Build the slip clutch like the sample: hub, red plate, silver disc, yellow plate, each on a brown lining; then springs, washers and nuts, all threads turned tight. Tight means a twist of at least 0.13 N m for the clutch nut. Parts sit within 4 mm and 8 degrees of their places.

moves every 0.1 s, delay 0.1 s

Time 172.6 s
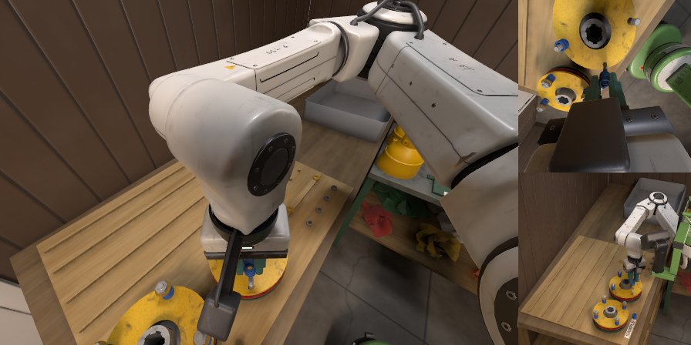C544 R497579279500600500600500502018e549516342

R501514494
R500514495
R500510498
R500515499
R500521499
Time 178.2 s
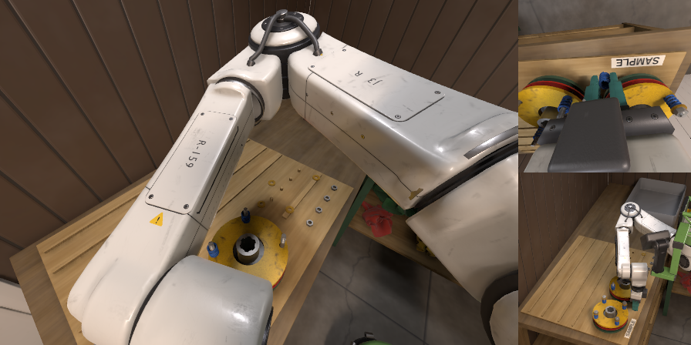C544 R495597258499600500448500414020e519514335

R520471536
R521476539
R522480541
R522483542
R523486542
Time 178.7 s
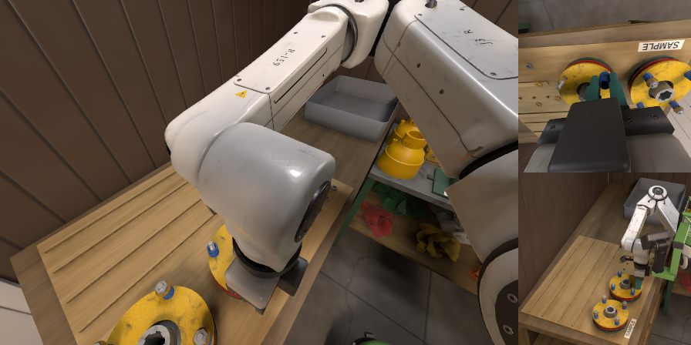C544 R505583278499600500448500414020e560505340

R523490542
R520497536
R514502527
R508503515
hold
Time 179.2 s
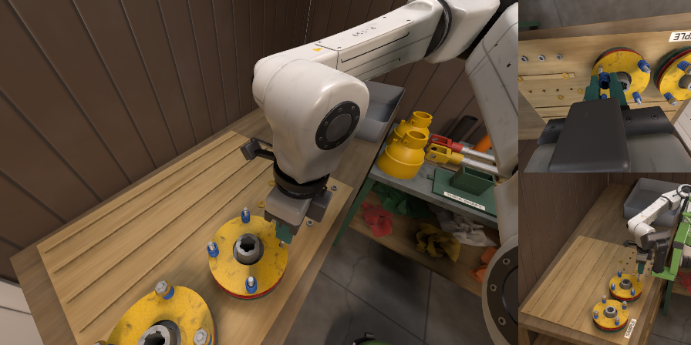C544 R515581296500600500448499415020e587508334

hold
hold
hold
R496507502
R494514503
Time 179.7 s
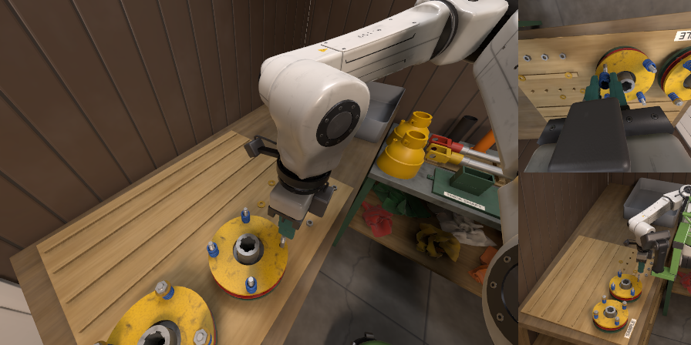C544 R515581296500600500448500414020e587508335

R495514502
R498510500
R500515500
R500521500
R500524500
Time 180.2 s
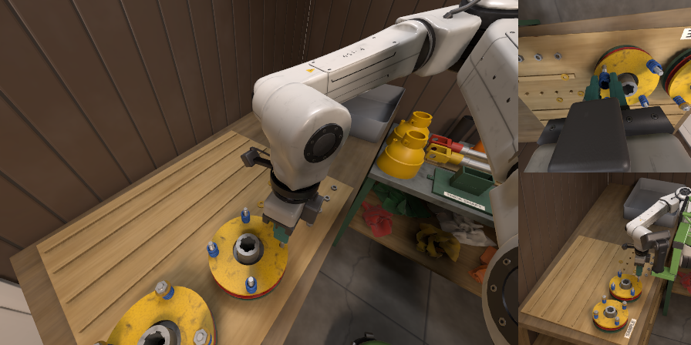C544 R513589297500600500448500415020e584514337

R500522500
R500514500
R500505500500500500510
R500500499500500500508
hold
